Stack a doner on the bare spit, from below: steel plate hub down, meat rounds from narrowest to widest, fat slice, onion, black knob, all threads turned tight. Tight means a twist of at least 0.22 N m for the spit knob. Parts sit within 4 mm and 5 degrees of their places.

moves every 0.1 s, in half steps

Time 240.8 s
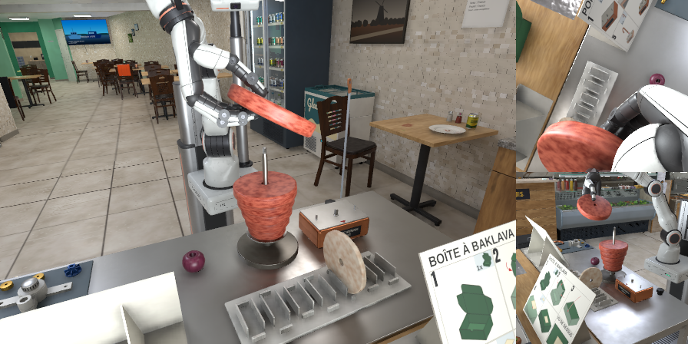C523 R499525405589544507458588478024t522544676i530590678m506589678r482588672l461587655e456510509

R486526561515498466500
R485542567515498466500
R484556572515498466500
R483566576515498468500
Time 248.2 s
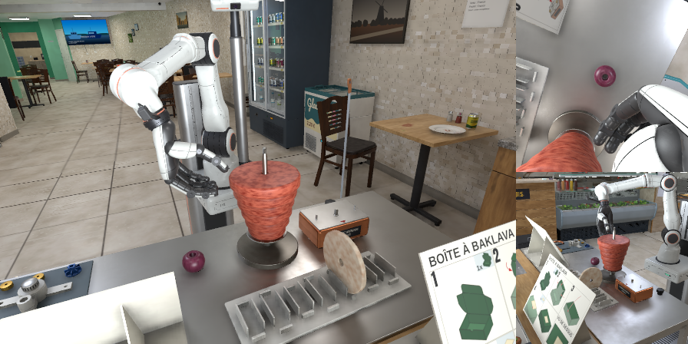C523 R472579432588546511454589495048t521532676i530601678m506601677r482602673l461605655e454503531

hold
R486474500498500502500
R473450494499498504500t500502500i500498500m500498500r500497500l500497500
R475446474502496514500i500499500m499500500r500496500l500496500
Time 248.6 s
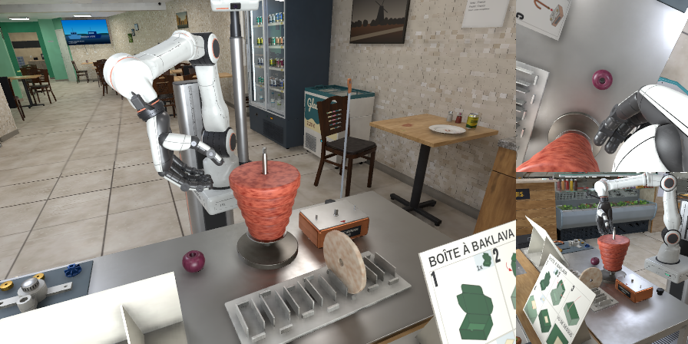C523 R468573431587549511451587495046t521533676i530600678m506600677r482600673l461603655e454503531

R488460454505492525500t501512498i500494499m500498499
R514484441506488531500t500502500i500498500m500497500
R533506436503488535500t500508499i500496499
R546516434501488536500t499496501i500501501m500500501
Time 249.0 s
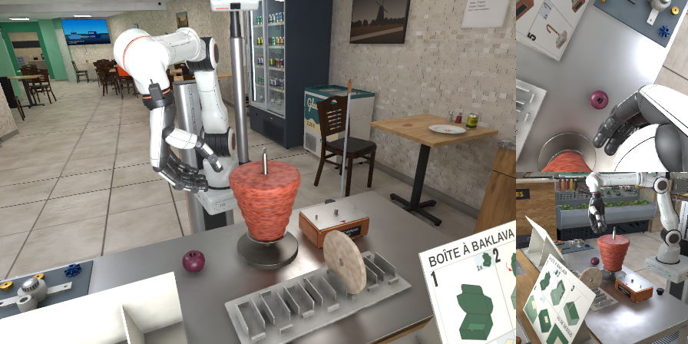C523 R471572419571568520432573492035t522540675i530596677m506597677r482598673l461601655e455506519

R552514434497490536500t500502500i500499500m500500501
R558510431493492535500t500495501i500501501
R568508433489494533500t500497501m500499500
R581502437483494532500
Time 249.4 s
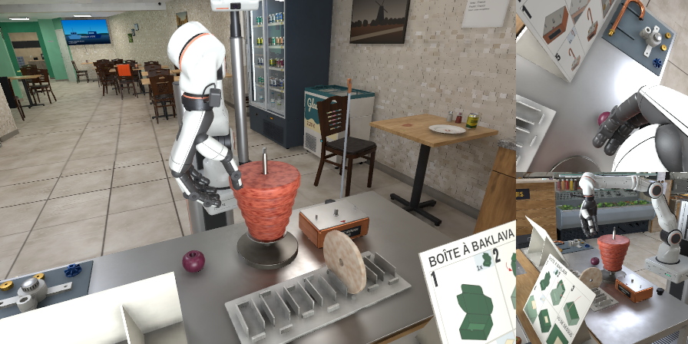C523 R483575404549585520416552485040t521536677i530597678m506597678r482598673l461601655e463513505

R591498444478494529500
R601496453474496529500
R608498461474496529500
R611502469474494527500
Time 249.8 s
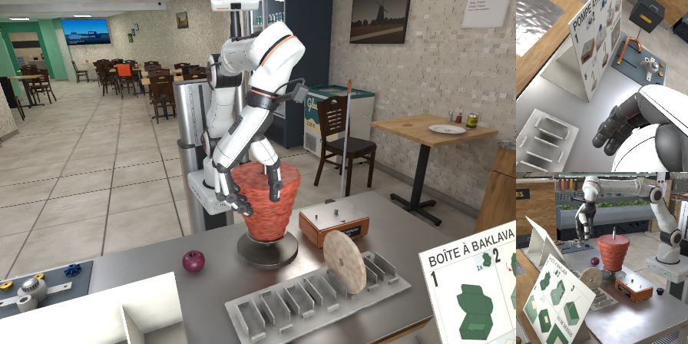C523 R504575394527596506408528474040t521536677i530597678m506597678r482598673l461601655e475518499

R614510479472494524500
R612518495473494520500
R608524511475494517500
R601532530478494513500
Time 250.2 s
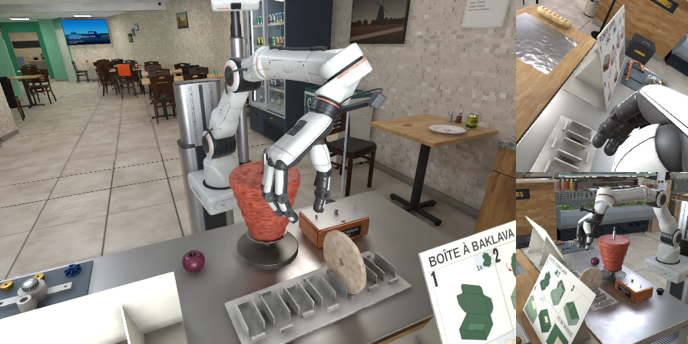C523 R526580393512599489406508466040t521536677i530597678m506597678r482598673l461601655e489522500

R594538547481492507500
R585544556481490503500
R573546553484490502500
R550552531490492499500
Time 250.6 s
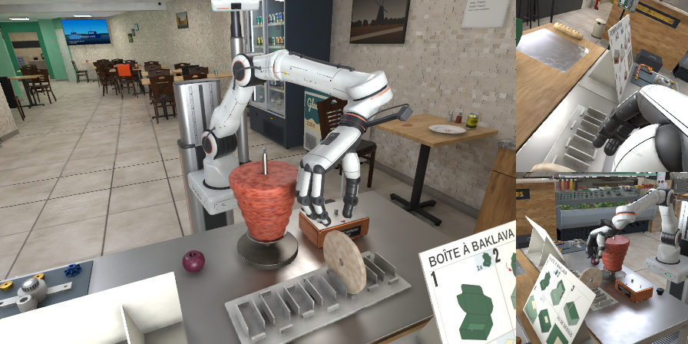C523 R544590403509597477409499459040t521536677i530597678m506597678r482598673l461601655e494519509

R525548508496496497500
R506530499
hold
R496498501
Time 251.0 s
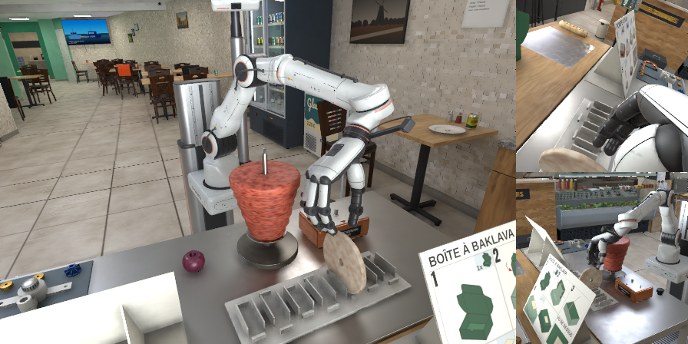C523 R546596403510597476409500459040t521536677i530597678m506597678r482598673l461601655e496520509

R496498499500500500500
hold
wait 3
R496498501
R494498501
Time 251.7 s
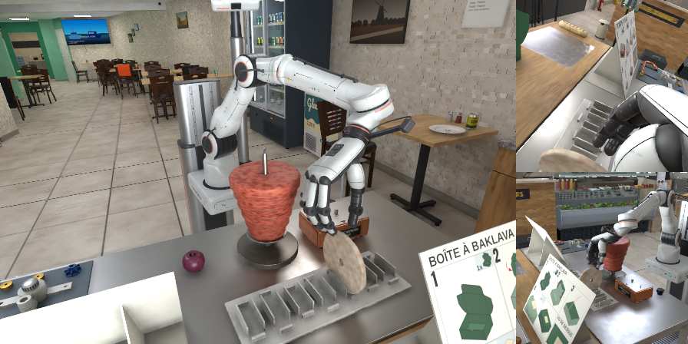C523 R546596403510597476409499459040t521536677i530597678m506597678r482598673l461601655e496520509

hold
hold
hold
R501516496
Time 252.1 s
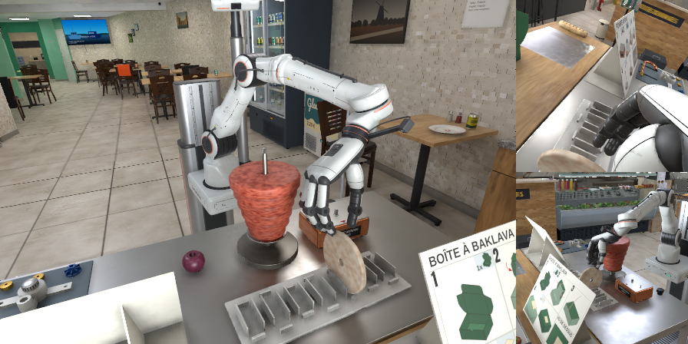C523 R546596403510597476409500459040t521536677i530597678m506597678r482598673l461601655e495519509

R503534492
R506550489
R504552488
R503544490
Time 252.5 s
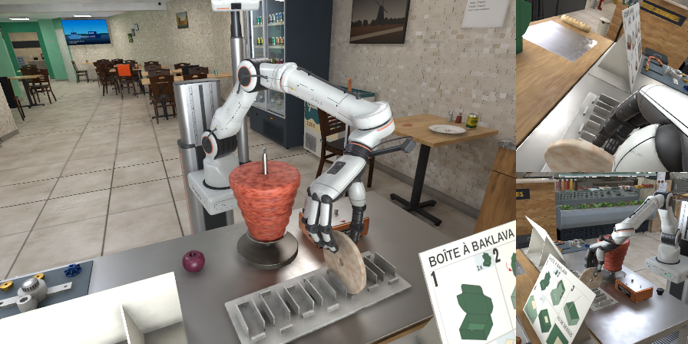C523 R547607400510597477409499459040t521536677i530597678m506597678r482598673l461601655e498523506

R501528492498498498500
R500514498
R498504500
R498498502
Rt500504500i500496500m500497500r500497500l500497500
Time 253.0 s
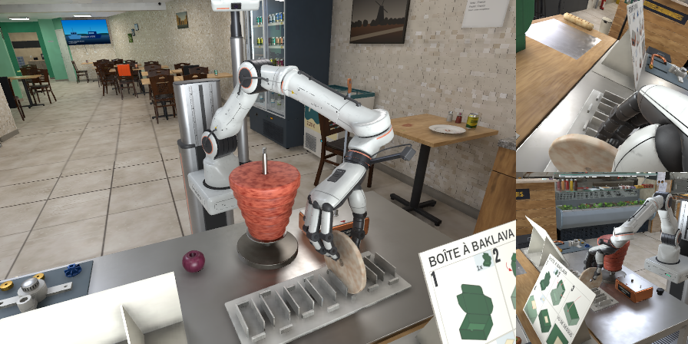C523 R548610399511596476409500458040t521536677i530597678m506597678r482598673l461601655e499524505

Rt500506500i500494500m500495500r500495500l500495500
Ri500494500m500495500r500495500l500495500
Rt500505500i500494500m500495500r500495500l500495500
Rt500504500i500494500m500495500r500495500l500495500
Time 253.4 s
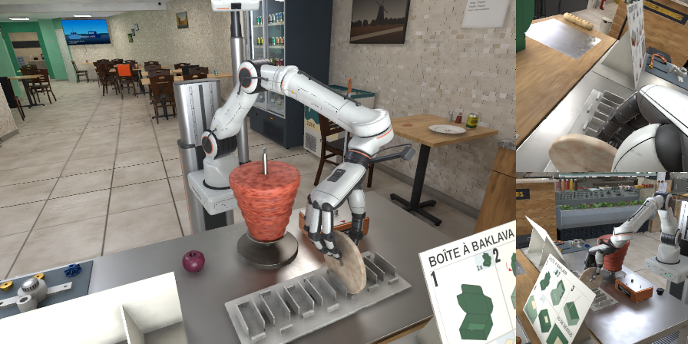C523 R548610399511596476409500458027t522542677i530590678m506591678r482592673l461595655e499524505

Rt500504500i500494500m500495500r500495500l500496500
Rt500505500i500493500m500495500r500495500l500496500
Rt500505500i500493500m500495500r500495500l500496500
Rt500505500i500493500m500495500r500495500l500496500
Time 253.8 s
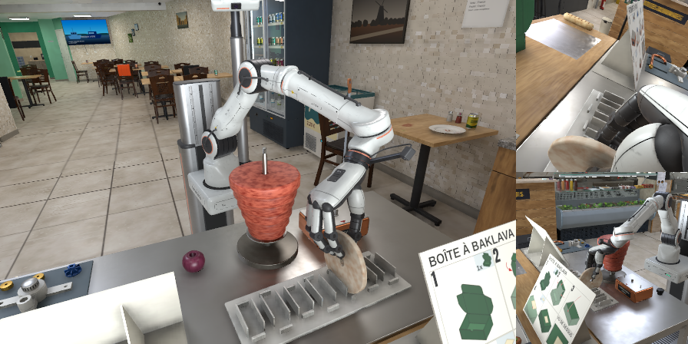C523 R548610399511596476409500458014t522548677i530581679m506584678r482585673l461589655e499524505

Rt500505500i500493500m500495500r500495500l500496500
Rt499500500i500498499m500495500r500495500l500496500
Rm500494499r500495500l500496500
Rm500494500r500495500l500496500
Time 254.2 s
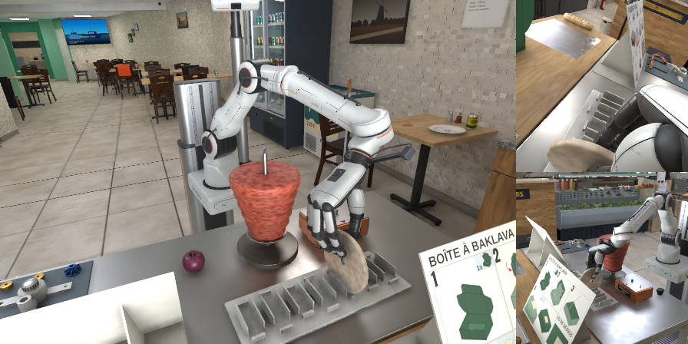C523 R548610399511596476409500458009t521548677i530578678m506578678r482579673l461584655e499524505

Rt500507498i499495499m500500499r500493500l500492500
Rt501512497i499493499m500501499l500491500
Rt501514496i499493498m500500499r500498499l500494500
Rr500497499
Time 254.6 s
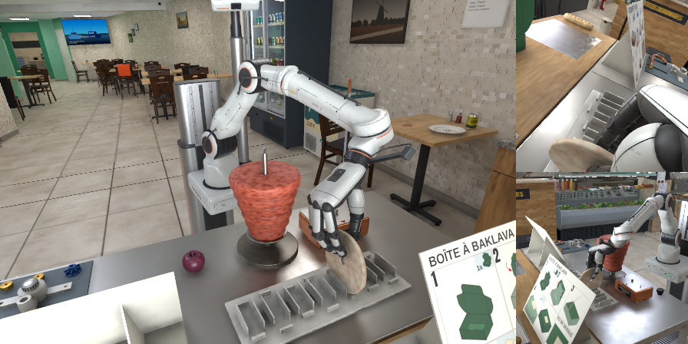C523 R548610399511596476409500458007t522549677i530576679m506578677r482575673l461575655e499524505

hold
Rt501511497i500493498r501498499
Rr501497499
hold
R498496502
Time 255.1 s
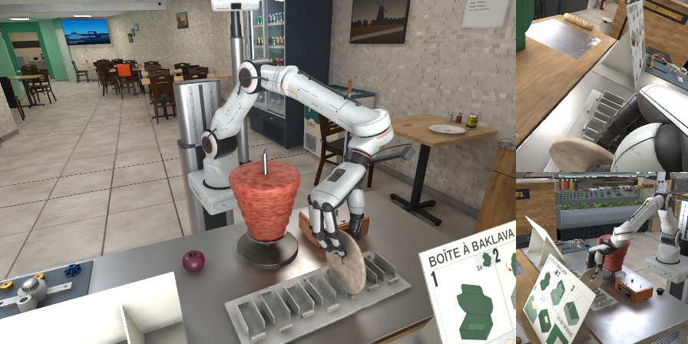C523 R548610399511596476409500458006t522550677i530576679m506577677r482574673l461575655e499524506

R495480505
R492458511
R490430517
R489412521500502498500
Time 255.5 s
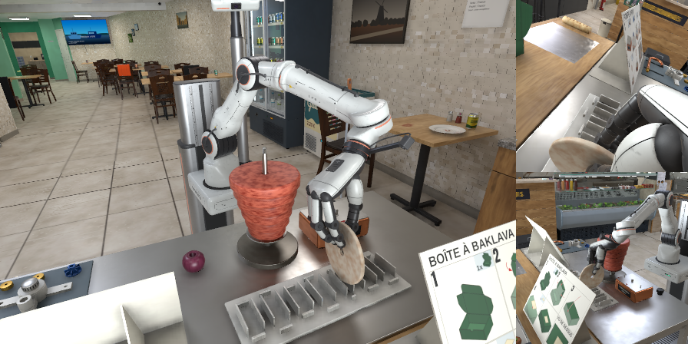C523 R547602401511596476409500458006t522550677i530576679m506577677r482574673l461575655e497521508

R485402522503502494500
R481396520505500491500t500510497
R475394517508500483500
R470394514509500477500
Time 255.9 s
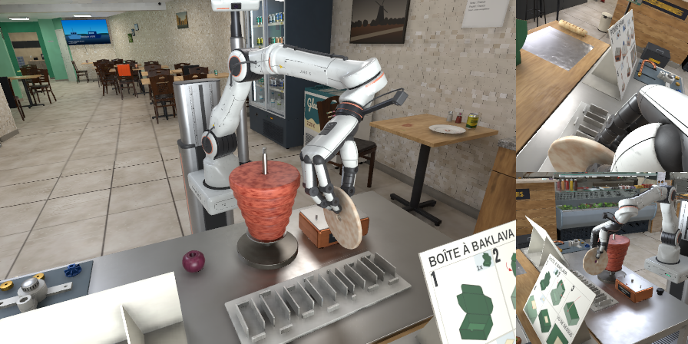C523 R544581406518596479409508459006t522550677i530577679m506577677r482574673l461575655e490515513

R466394511512500471500
R464400513514500470500
R459416517513500467500
R455432520513500467500
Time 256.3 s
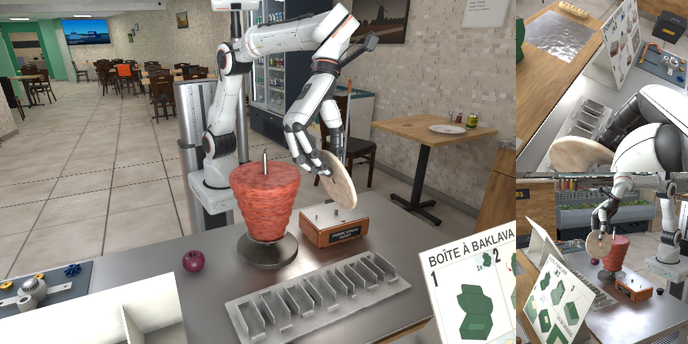C523 R538561409539591488414532461006t522550677i530577679m506577677r482574673l461575655e480510517

R450448523515500466500
R448462525515500466500
R446476527515500466500
R446482529515500468500
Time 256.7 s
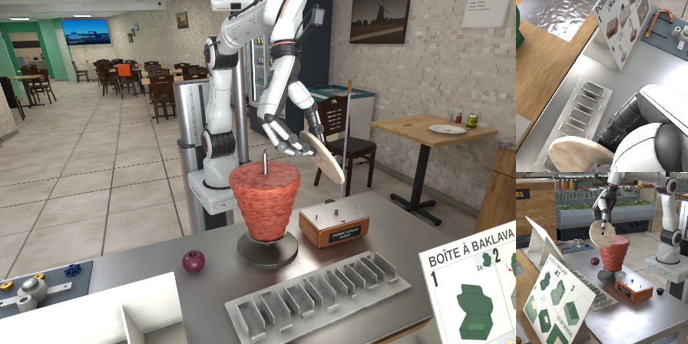C523 R529552414561579497425557466006t522550677i530577679m506577677r482574673l461575655e469506523

R444488528515500468500
R445492531515500468500t499509498i499492497
R443496530515500468500
R445498531515500468500
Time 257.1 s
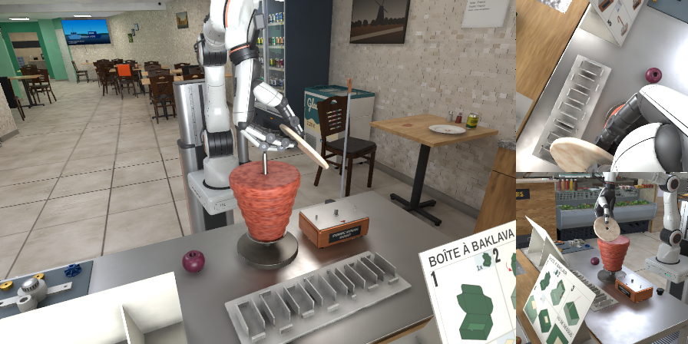C523 R518549421579561505442577473006t521549677i530576679m506577677r482574673l461575655e462503531

R448500529515500468500
R447500531515500468500
R447500531515500468500
R449500531517500468500
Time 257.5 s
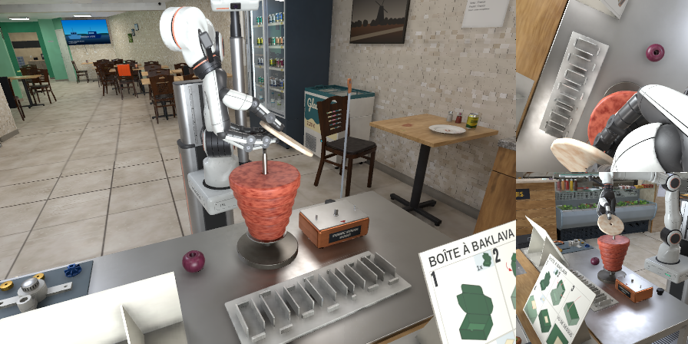C523 R508548427592539509463591483006t521549677i529576678m506577677r482574673l461575655e458502535

R449502531517500468500
R451502530515498468500
R456510528512498469500
R462522525512498473500
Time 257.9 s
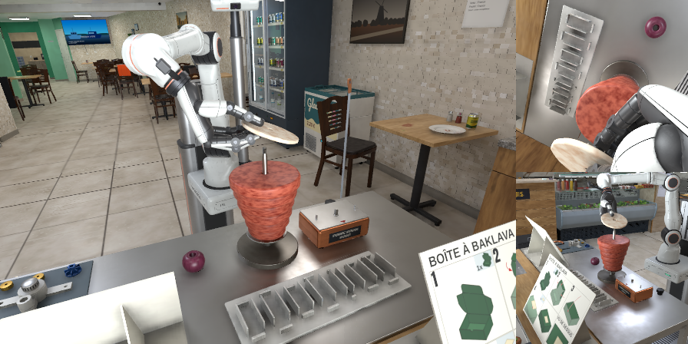C523 R497547433598515512486599493006t521549677i529576678m506577677r482574673l461575655e456502535

R477534517508498483500
R491538507
R498526502
hold
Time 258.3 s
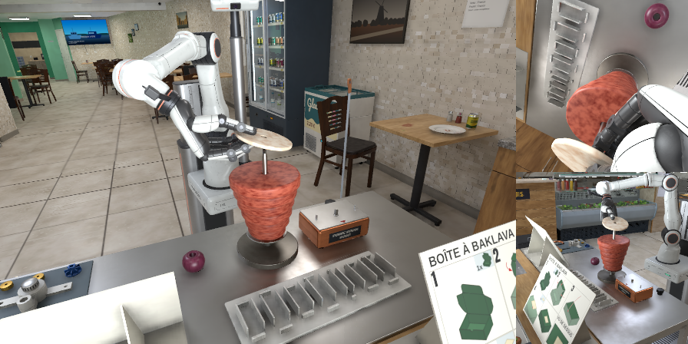C523 R494554435599506513494600496006t521549677i529576678m506577677r482574673l461575655e455503533

hold
hold
hold
hold
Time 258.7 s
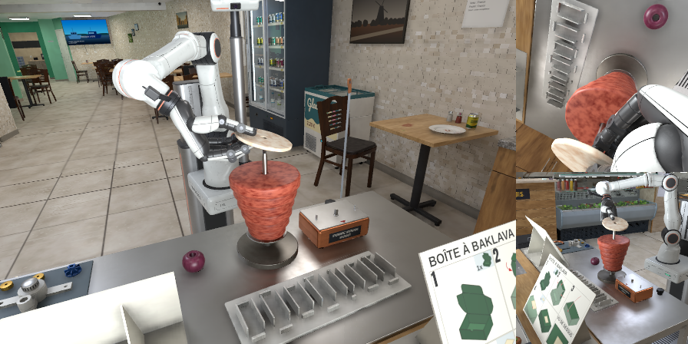C523 R494554435599507513493600496006t521549677i529576678m506577677r482574673l461575655e455503533

R502498502
hold
R502500502500500498500
hold
